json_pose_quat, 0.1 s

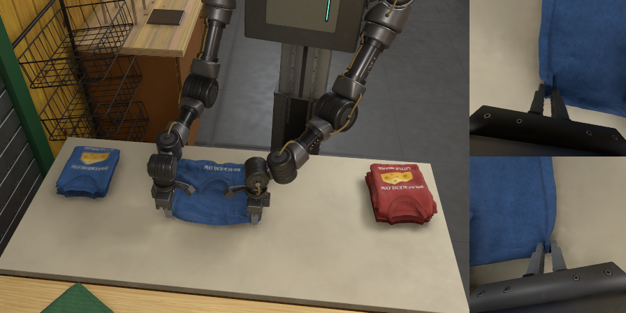R 558 -304 14, 0 0 -100, 98 19 0, 14. L 505 -28 15, 1 0 -100, -98 -19 -1, 13. Base. Camera 1436 195 1205, -69 -21 -69, -29 96 0
{"right": {"position": [0.558, -0.304, 0.014], "rotation": [0.002, 0.638, 0.770, -0.001], "gripper": 0.014}, "left": {"position": [0.505, -0.028, 0.015], "rotation": [0.003, -0.770, 0.638, -0.003], "gripper": 0.013}, "base": [0.000, 0.000, 0.000]}

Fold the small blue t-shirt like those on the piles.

{"right": {"position": [0.555, -0.304, 0.010], "gripper": 0.011}, "left": {"position": [0.503, -0.028, 0.011], "rotation": [0.000, -0.770, 0.638, 0.000], "gripper": 0.010}}
